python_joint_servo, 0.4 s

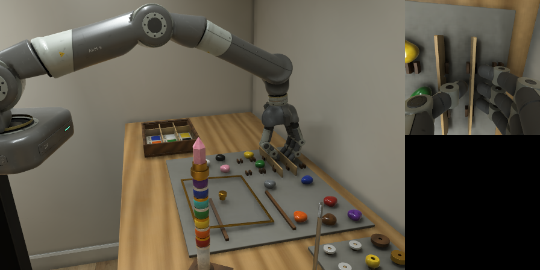R joints -23 68 -5 49 -14 66 -11, 785 270 37, 11 3 -99, 97 21 12, 14, tips 0 -20 175, 30 17 178, 0 17 178, -30 18 178. Torso joints 744. Base. Camera 555 -752 486, -3 94 -35, 100 2 -3
arm.servo_j([-0.399, 1.194, -0.088, 0.852, -0.237, 1.153, -0.194])
arm.gripper.move(0.014)
arm.move_thumb(0.000, -0.020, 0.175)
arm.move_index(0.030, 0.017, 0.178)
arm.move_middle(0.000, 0.017, 0.178)
arm.move_ring(-0.030, 0.018, 0.178)
torso.move(0.744)
base.move(0.000, 0.000, 0.000)

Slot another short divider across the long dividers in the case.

arm.gripper.move(0.003)
arm.move_thumb(0.000, -0.014, 0.175)
arm.move_index(0.030, 0.011, 0.178)
arm.move_middle(0.000, 0.011, 0.178)
arm.move_ring(-0.030, 0.012, 0.178)
